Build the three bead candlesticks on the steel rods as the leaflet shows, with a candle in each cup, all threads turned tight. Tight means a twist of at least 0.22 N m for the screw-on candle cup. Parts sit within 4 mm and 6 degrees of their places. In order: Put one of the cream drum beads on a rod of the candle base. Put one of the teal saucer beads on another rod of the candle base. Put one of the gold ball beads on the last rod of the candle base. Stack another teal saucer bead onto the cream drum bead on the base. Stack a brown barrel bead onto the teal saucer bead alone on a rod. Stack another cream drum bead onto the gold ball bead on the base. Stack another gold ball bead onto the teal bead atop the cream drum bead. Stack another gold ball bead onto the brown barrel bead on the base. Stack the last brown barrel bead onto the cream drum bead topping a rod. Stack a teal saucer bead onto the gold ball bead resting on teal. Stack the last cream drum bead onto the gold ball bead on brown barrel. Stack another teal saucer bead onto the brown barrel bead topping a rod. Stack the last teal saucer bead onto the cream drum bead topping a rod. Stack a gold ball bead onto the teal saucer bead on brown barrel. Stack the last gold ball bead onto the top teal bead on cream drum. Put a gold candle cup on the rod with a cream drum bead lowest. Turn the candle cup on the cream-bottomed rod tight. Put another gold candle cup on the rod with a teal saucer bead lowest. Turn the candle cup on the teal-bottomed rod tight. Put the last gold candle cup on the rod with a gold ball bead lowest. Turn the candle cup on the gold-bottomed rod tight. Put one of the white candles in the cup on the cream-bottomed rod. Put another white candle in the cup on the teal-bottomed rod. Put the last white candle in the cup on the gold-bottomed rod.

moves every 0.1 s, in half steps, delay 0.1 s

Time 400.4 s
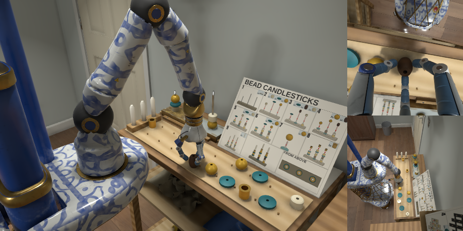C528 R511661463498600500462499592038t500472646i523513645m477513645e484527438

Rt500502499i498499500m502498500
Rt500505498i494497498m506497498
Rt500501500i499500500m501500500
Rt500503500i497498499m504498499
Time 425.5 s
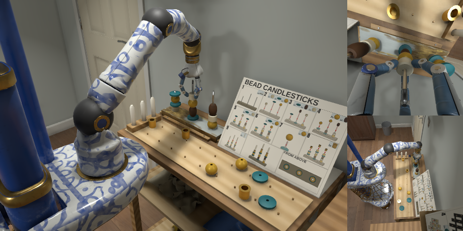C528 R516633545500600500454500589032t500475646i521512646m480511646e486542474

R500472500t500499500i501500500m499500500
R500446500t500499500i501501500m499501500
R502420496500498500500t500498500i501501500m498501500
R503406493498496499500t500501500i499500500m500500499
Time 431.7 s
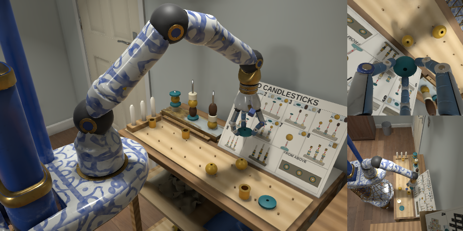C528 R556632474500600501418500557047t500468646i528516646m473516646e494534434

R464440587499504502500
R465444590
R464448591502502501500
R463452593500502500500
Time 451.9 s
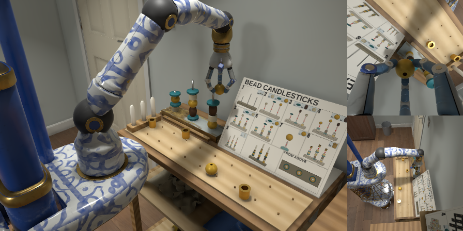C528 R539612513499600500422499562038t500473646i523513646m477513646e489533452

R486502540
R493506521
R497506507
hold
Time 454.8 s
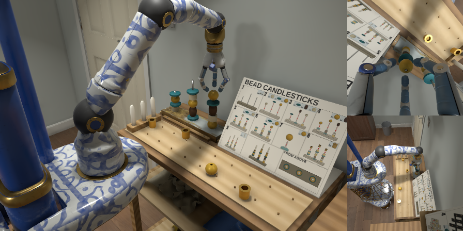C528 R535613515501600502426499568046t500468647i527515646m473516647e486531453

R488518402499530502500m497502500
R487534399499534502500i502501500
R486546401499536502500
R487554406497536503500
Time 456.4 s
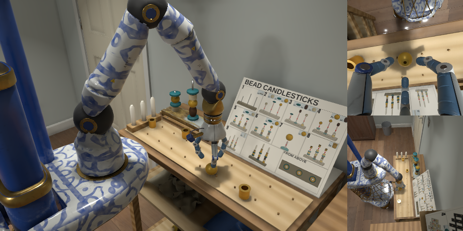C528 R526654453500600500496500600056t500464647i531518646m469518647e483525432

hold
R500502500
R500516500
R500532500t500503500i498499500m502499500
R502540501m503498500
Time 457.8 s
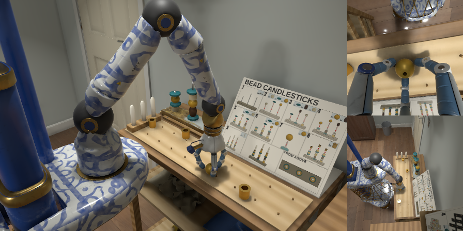C528 R526665453499600500496500600046t500469646i527516646m473516646e491531434

Rt500505500i496498500m504497500
Rt500499500i501500500m504498500
Rt500503499i497498499m504498499
Rt500506498i492495497m508496497
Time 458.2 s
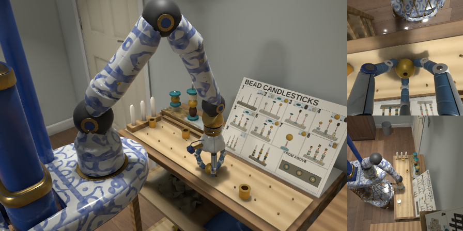C528 R526665453499600500496500600040t500471647i525515647m477513647e491531434

Rt500510496i488493495m510494495
R500496500t500509497
R498480504
R499464511
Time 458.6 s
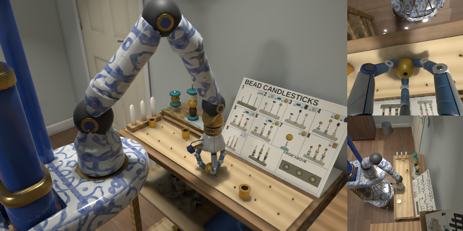C528 R526663454499600500496500600037t500473646i524514646m478513646e490530434

R497450530
R495442553
R491436571
R492434580
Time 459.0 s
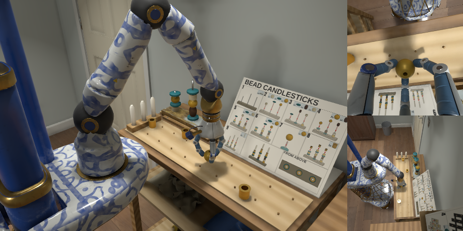C528 R526653461500600500496500600037t500473646i524514646m478513646e484526436

R490434584
R491434586
R491436586
R491438586
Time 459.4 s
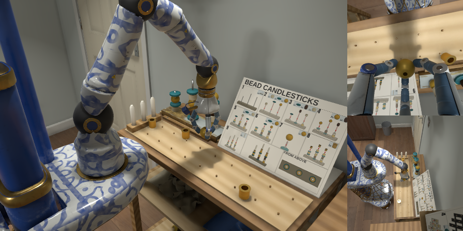C528 R523639479500600500496500600037t500473646i524514646m478512646e477523441

R492438589
R491440591
R490442592i490493496m509496497
R488444592
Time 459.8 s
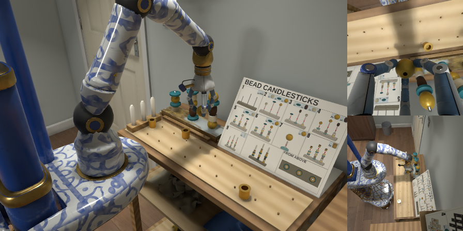C528 R521627497499600500496500600037t500473646i524514646m478513646e474522446

R488446592
R490448592
R491450595
R490454597
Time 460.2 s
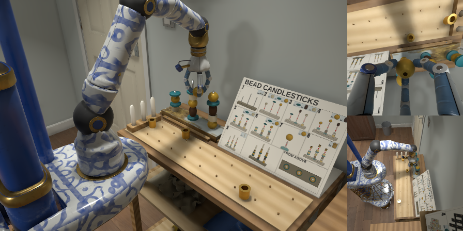C528 R519615517499600500496500600037t500473646i524514646m478513646e475524453

R489458601
R488466598
R491478586
R493490567
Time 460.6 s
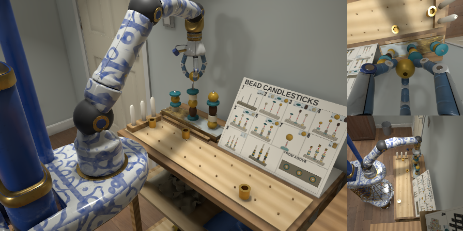C528 R516607537499600500496500600037t500473646i524514646m478513646e478531465

R496502542
R499508522
hold
hold
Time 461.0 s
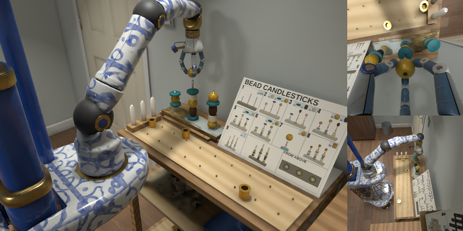C528 R516608545499600500496500600037t500473646i524514646m478513646e480537473

Ri491492496m508495496
R500500500
R500502500
R500512500
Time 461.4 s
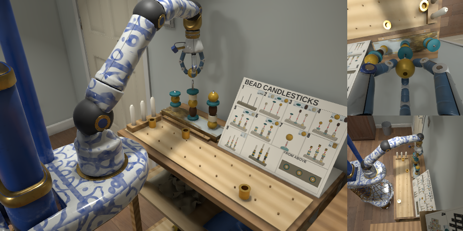C528 R516608545499600500496500600037t500473646i524513646m478513646e480536472

R501522498501500498500
R501526498
R500526500
R500538500
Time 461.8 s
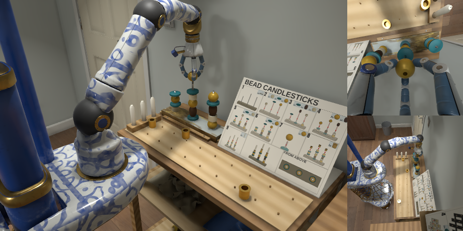C528 R516612545500600500496500600037t500473646i524513646m478513645e480537472

R500550500i490493496m507495498
R501546498
R500532500
R500516500
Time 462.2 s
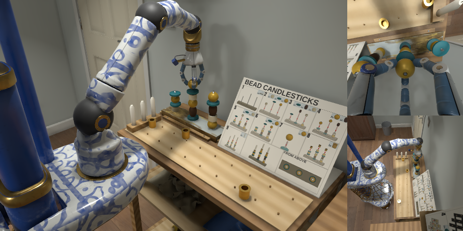C528 R516621545500600500496500600037t500473646i524513646m478513646e481538473

hold
hold
hold
R500498500t500505498i495496498m504497498
R500492500t500501500i499500500m501500500
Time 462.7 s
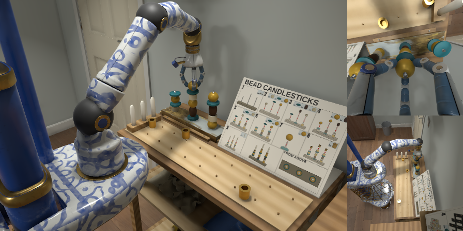C528 R516622545500600500496500600037t500473646i524513646m478513646e482539474

R500472500t500499500i501500500m499501500
R499452497
R497446483500494500500t500499500i501500500m499500500
R494456466498486499500t500499500m499501500
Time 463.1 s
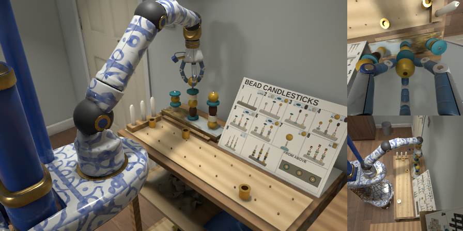C528 R516616544500600501495499600041t500471647i526514646m477514646e481537473

R489474444497480501500t500497500i502501500m498500500
R483494428499474502500
R480524420499468502500i500501500m498501500e486462436
R478548419499464502500
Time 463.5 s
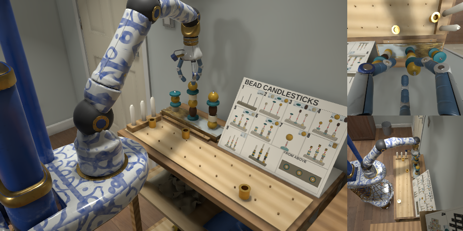C528 R513613530500600501476499597046t500468647i528515646m474514647e476528460

R479568431497462501500i500501500
R478580443497460501500m499501500
R481590456499460502500
R484596464500460500500
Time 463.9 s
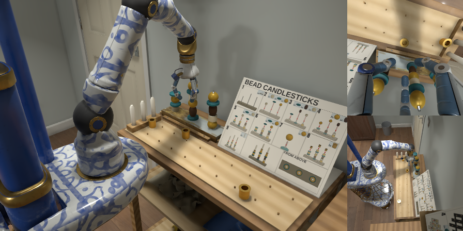C528 R508630518499600500450500587047t500468647i527516646m473516647e477526455

R486600474500462500500
R489600482500466500500
R493582490500476500500
R498558495500484500500
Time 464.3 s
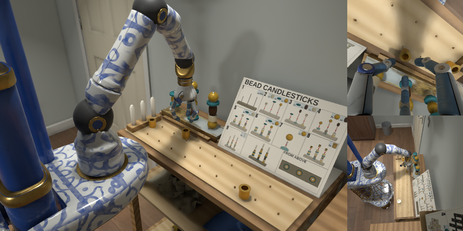C528 R506650513499600500431500572048t500468647i528516646m472516647e484532458

R498530499
hold
hold
hold
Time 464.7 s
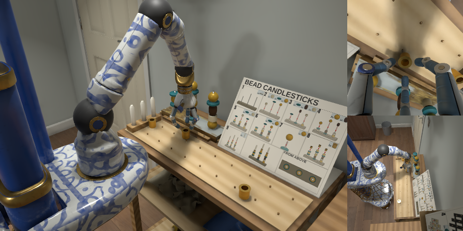C528 R506654513499600500428500570048t500468647i528516646m472516647e486533459

R500524500t500501500i499499500m502499500
R500546500t500505499i495497499m506497498
R500550500t500502500i499499500m502499500
R501538498t500502499i498498499m503499499
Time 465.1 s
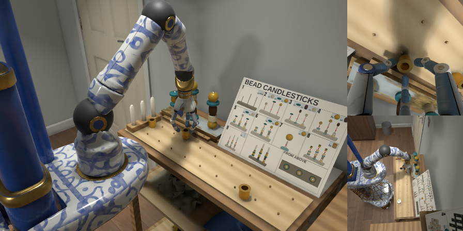C528 R506661513499600500429500570041t500471646i525515646m476514646e488537462

R500520500t500505498i494496498m506497498
Rt500500501i500500501m499500501
Rt500499501i501501501m498501501
Rt500499501i501501501m499500501
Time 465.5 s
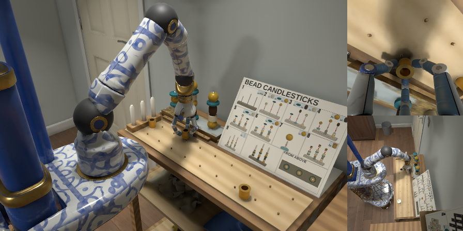C528 R506663513499600500429500570040t500472646i524514646m476514646e489538464

Rt500505500i496498500m504498500
Rt500505500i496498500m504498500
Rt500504500m504498500
Rt500499500i496498500m501499500
Rt500503499i497498499m503498499
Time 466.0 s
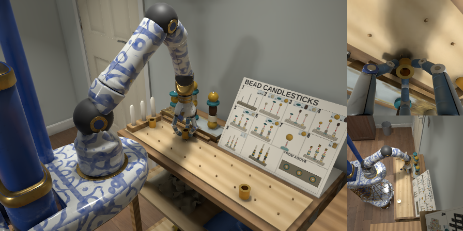C528 R506663513499600500429500570033t500476647i521512646m479512647e489538464

Rt500506498i493496497m507496497
Rt500507498m508496497
R500498500500498500500
R497482501i494496497
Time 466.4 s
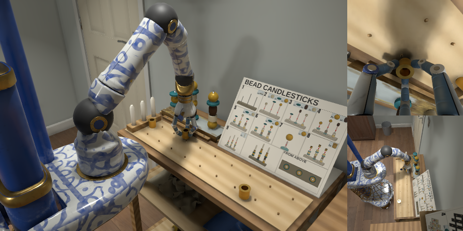C528 R506663513499600500429500570030t500477646i520512646m480511646e489538464

R492466503500496500500m507496497
R474456514500488500500t500506498i493495497
R455452530500478500500m508496497
R447450544500470500500t500507497m508495496
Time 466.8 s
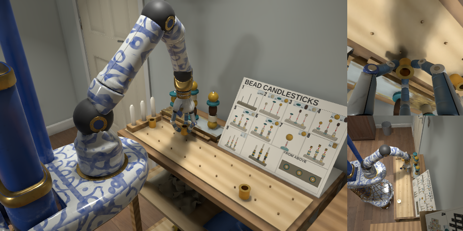C528 R502656515499600500424500565030t500477646i520512646m480511646e485534462

R449448553500466500500t500507497i491495496m509495496
R455450559499464502500t500508497m510494496
R465452561499464502500
R473454563500462500500i491494496
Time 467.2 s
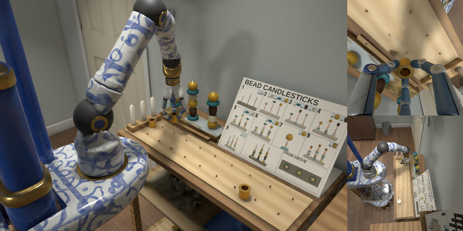C528 R493647525500600500412500548029t500477646i520511646m480511646e481532463

R481456564500462500500t500507497
R487458567500462500500
R495460568500464500500
R502462572502464501500
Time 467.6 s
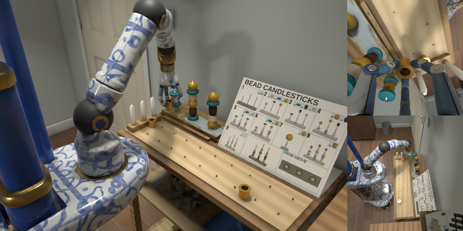C528 R489638538500600499402500522029t500477646i520511646m481511646e481535468

R510464573502464501500
R517464578500464500500
R522468581500466500500
R525478574501470498500
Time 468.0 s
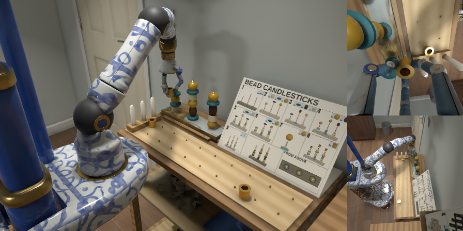C528 R490630553499600499400499496029t500477646i520511646m481511646e483542477

R525488560503476499500
R520498538503486499500
R511506518503494499500
R504506506501498498500
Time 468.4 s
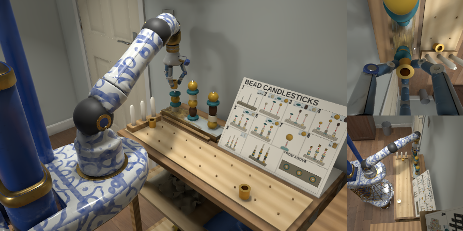C528 R495627566499600499402499478029t500477646i520511646m481511646e483553487

hold
hold
hold
R502500501
